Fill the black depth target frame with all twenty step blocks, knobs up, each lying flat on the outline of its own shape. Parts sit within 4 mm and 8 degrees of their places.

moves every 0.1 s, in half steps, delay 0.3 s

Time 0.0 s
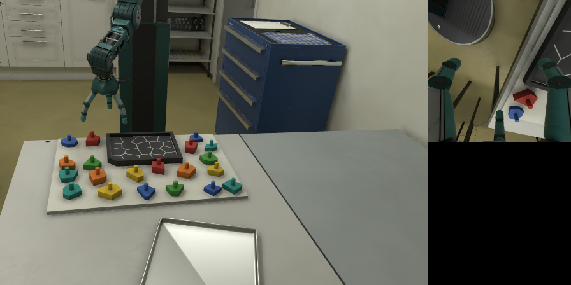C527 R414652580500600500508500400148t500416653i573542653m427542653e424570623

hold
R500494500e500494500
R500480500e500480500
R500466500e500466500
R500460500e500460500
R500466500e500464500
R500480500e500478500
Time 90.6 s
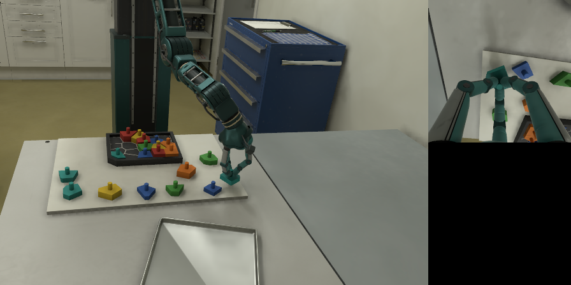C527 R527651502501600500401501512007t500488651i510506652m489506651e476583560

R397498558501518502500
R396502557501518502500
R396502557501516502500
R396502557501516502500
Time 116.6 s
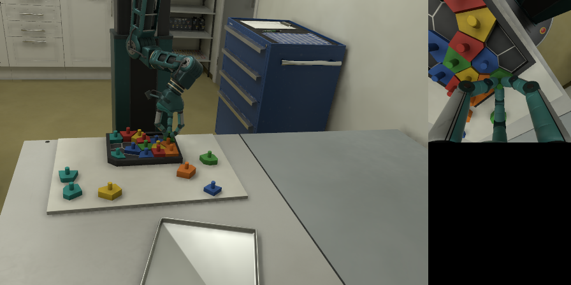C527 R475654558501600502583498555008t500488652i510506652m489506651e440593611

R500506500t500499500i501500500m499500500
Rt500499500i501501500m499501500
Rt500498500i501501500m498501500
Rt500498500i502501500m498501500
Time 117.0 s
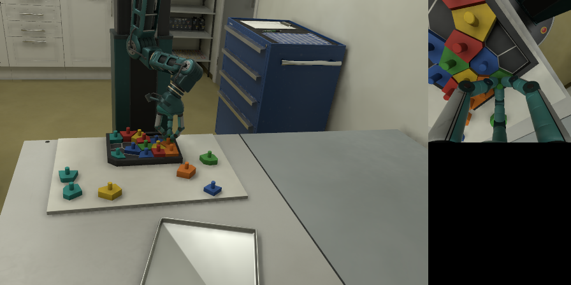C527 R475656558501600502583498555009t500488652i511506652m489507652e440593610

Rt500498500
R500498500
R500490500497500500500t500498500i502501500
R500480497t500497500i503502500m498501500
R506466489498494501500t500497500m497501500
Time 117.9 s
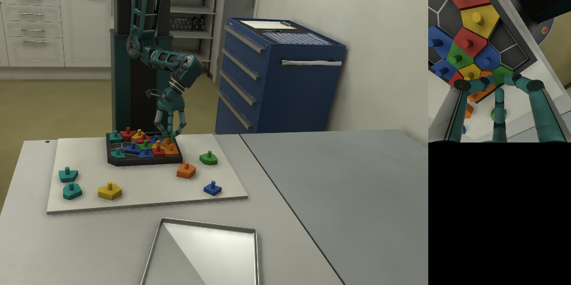C527 R476651556500600501581500558020t500482652i516509652m484509652e440593610

R560498402499444498500
R563498399497440497500
R565500398497440497500
R565500398497440500500
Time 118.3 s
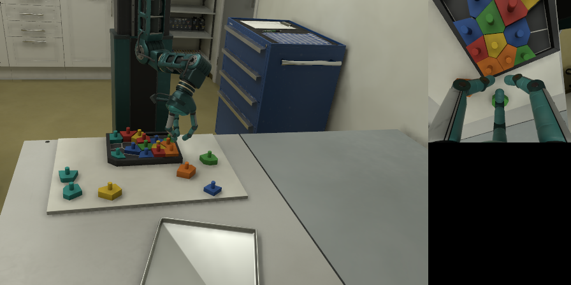C527 R486648540499600502558499581021t500481652i516509652m484510652e450595602

R563498399497440500500
R563500399497440497500
R563500402499442496500
R554504416499450498500
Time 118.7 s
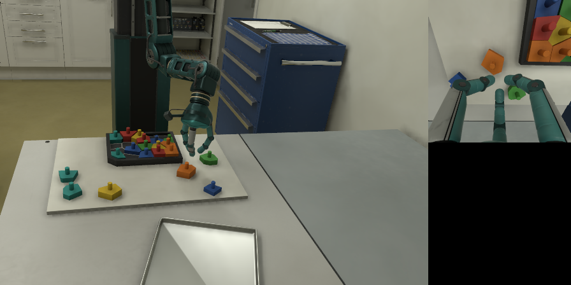C527 R500648518499600501516499599021t500481652i516509652m484510652e462594588

R541510435499462498500
R527522461499476498500
R513528481499488498500
R506524495500494497500
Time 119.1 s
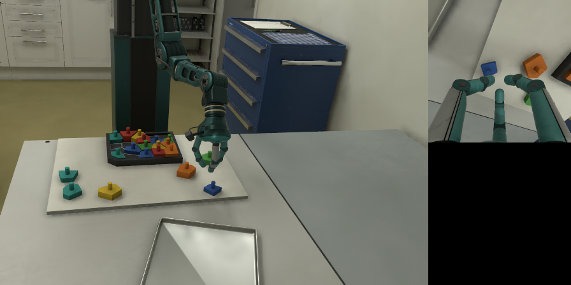C527 R512649498499600500476499597021t500481652i516509652m484510652e472588571

R503516500
R500508503499500498500
R498502501
hold
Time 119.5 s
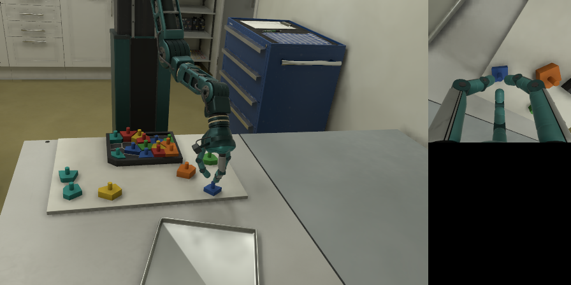C527 R515653494500600501468499595021t500481652i516509652m484510652e475585565

hold
R501510502
R501518502
R500520500
R500520500t500502500i498499500m501499500
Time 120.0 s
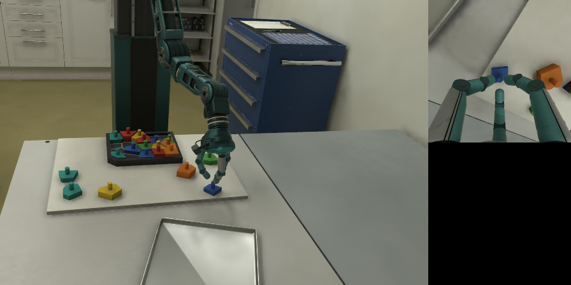C527 R515654494500600500468500595021t500481652i516509652m484510652e474585565

R500516500t500504500i496498500m503498500
R500510500t500504500
Rt500504500i496497500m503498500
Rt500504500i496498500m503498500
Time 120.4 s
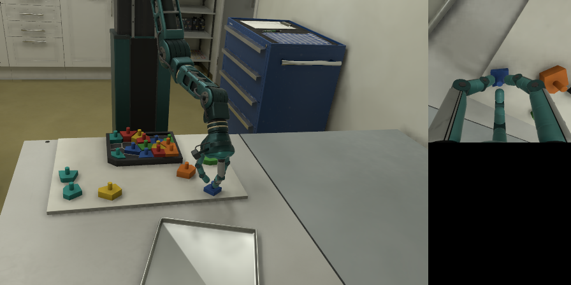C527 R515658494500600500468500595021t500481652i516509652m484509652e475585565

Rt500504500m503498500
Rt500499500i499500499m503498500
Rt500504498i494496496m505497497
R500498500t500509495i487493492m510494493
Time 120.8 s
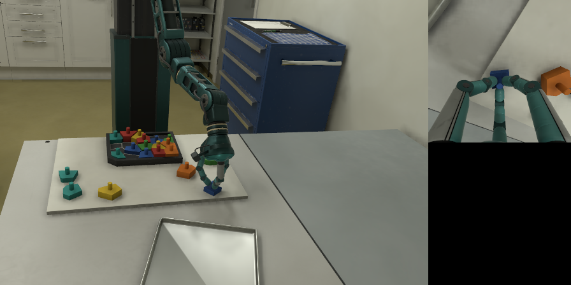C527 R515660494500600500468500595012t500486652i512507653m487507652e475585564

R500492500t500511494i486492492m512493492
R497482503500504500500t500510495m511494494
R484460512500514500500
R467442520500524500500i488493493
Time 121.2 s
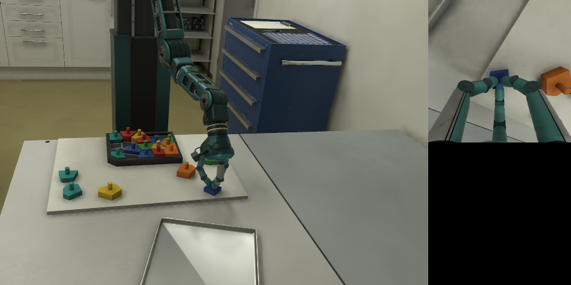C527 R515659494500600500468500595009t500487652i511506652m489506651e475585564

R442444534500542500500t500510495i487492492m512493493
R422458547500558500500t500511494i485491491m513492492
R408478556501568502500t500513493i483490489m515491490
R403492559501574502500t500514493m516491490
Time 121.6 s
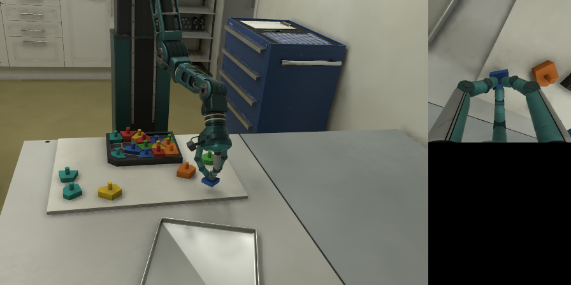C527 R512651496501600500477501597008t500488652i510506652m489506651e472588569

R401500560501576502500i483490489
R401502560501576502500
R401502560501576502500
R399502561501574502500
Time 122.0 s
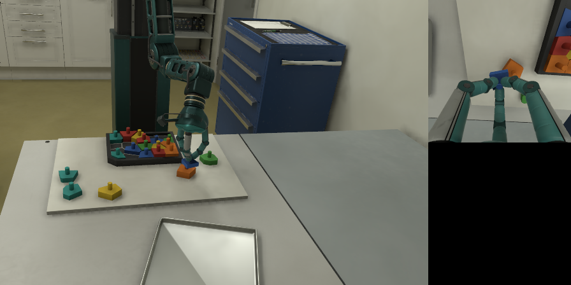C527 R493645508501600499526501597007t500488651i510506651m489506651e463593582

R399502561503574503500
R399502561503576503500
R399502561501576502500
R401500560501576502500
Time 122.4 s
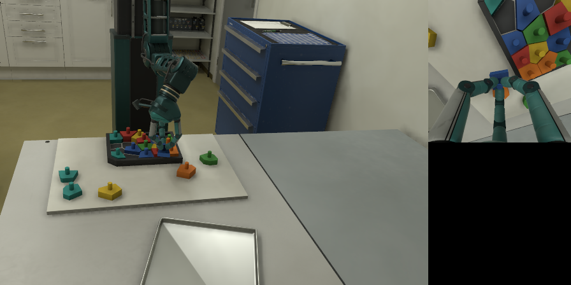C527 R471645521501600499573500568007t500488652i510506651m489506651e456595593

R401500560501574502500
R405502559501570502500
R422508550503560503500
R439514537503546503500
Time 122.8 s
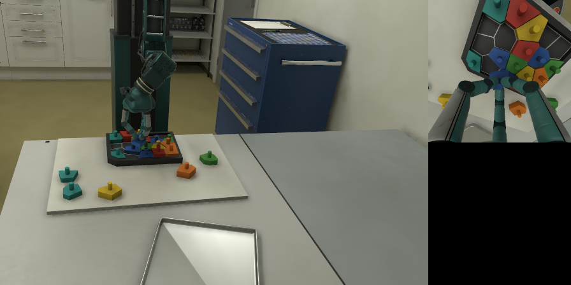C527 R450645534501600499598499518007t500488652i510506651m489506651e453595602

R462524523501528502500
R482528510501514502500
R493524504t500511494i486491492m513492493
R498514501t500509495i489492493m510494494
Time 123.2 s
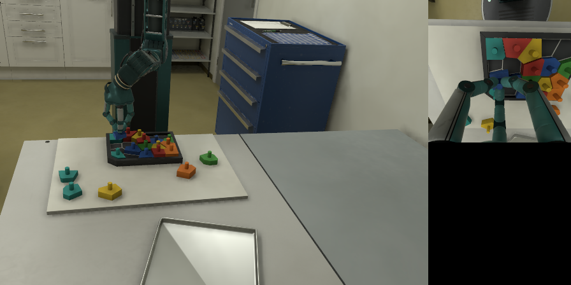C527 R433647545501600499596499474007t500488652i510506651m489506651e454595606

R500506500i489492493
Ri489492493
Ri489492493
hold
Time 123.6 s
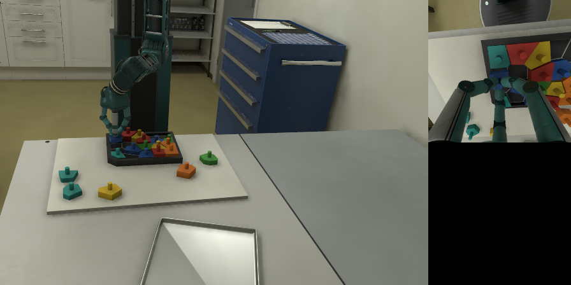C527 R430652546500600500595500468008t500488652i510506652m489506651e454595606

R500500500500502500500
R500500500501508502500
R502502499503512503500i489492493m510493494
R503504500503512503500i489492493m510493494
R502506499503512503500i489492493m510493494
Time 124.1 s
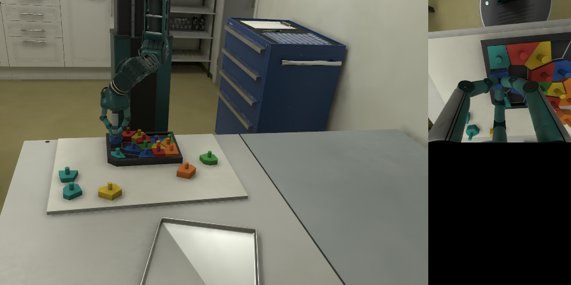C527 R430652546500600500594500467008t500488652i510506652m489506651e454595606

R500508500i489492493m510493494
R500510500i489492493m510493494
R501512502i489492493m510493494
R500514500i489492494m510493494
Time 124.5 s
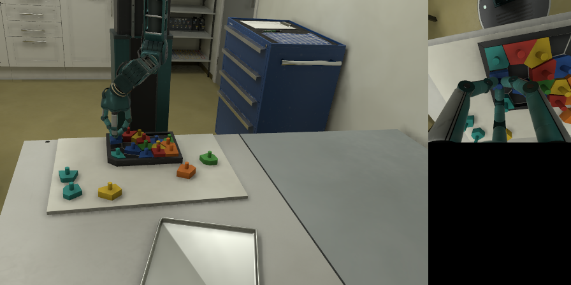C527 R430653546498600502591503459008t500488652i510506652m489506651e454595603

R498514501i489492494m510493494
R498512501t500507496i492494495m508495495
R500508500t500502499i497498499m503498499
R500506500t500499500i501500500m499500500
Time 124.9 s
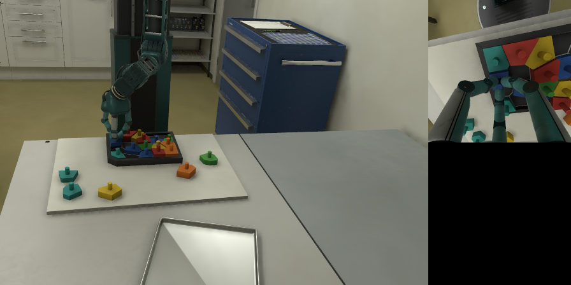C527 R431655546498600502591503458008t500488652i510506652m489506651e454595603

Rt500499500i501501500m499501500
Rt500498500i502501500m498501500
Rt500498500m498501500
hold
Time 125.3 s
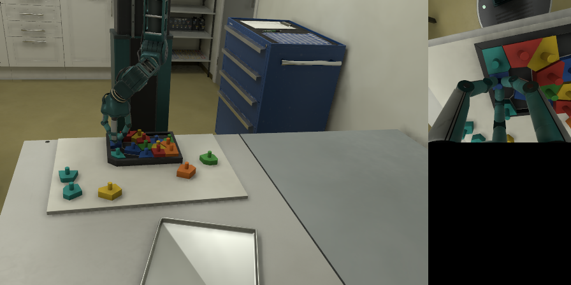C527 R430657546498600502591503458010t500487652i511506652m489507652e454595603

Rt500499500i502501500
R498492501497500497500t500499500i502501500
R499484498496500495500t500497500i504502500m498501501
R495472491497500497500m497501501
R490464479499498498500
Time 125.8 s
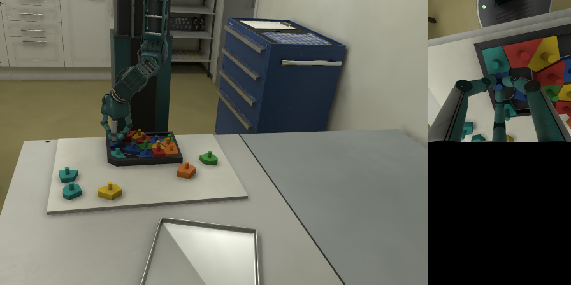C527 R430658546498600502591503458015t500484652i513508652m486508652e454595603

R479472455
R468488433500496500500
R459496414500494500500
R453498400500492500500
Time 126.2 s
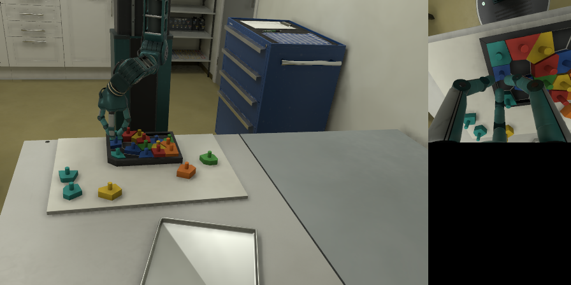C527 R429651543500600500591500459021t500481652i516509652m484509652e454595602

R452500396500492500500
R453500398498492501500
R453498400498492501500
R454498405498494501500
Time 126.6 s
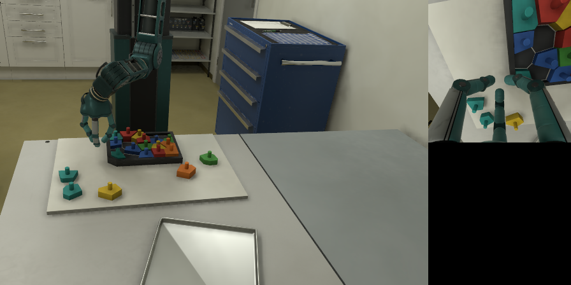C527 R419650523501600500593500463021t500481652i517510652m484509652e450594584

R461500419498494501500
R473504439
R484510463498498501500
R492514485498498501500
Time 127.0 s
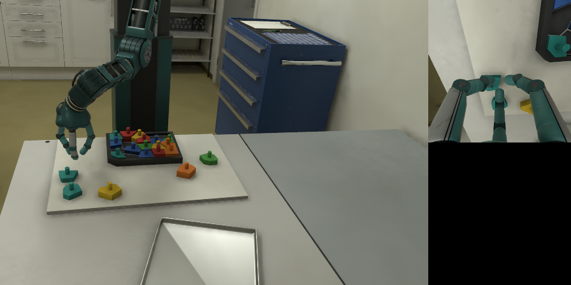C527 R409650502500600500595500468021t500481652i517510652m484509652e443586562

R499512496
R499508498
R499504498
R500502500
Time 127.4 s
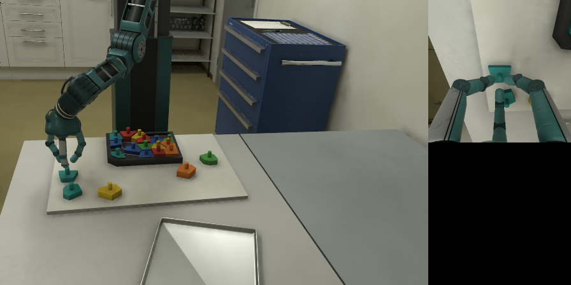C527 R406653495500600500595500470021t500481652i517510652m484509652e440580551

hold
hold
R500508500500508500500
R500518500500514500500
R500520500500510500500
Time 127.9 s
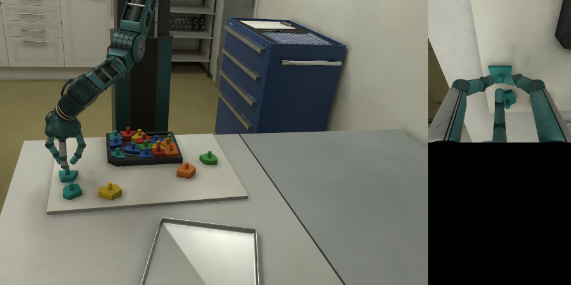C527 R406654494500600500595500470021t500481652i517510652m484509652e440579551

R500520500t500502500i498499500m502499500
R500514500t500504500i496498500m504497500
R500510500
Rt500504501i496497500m505497500
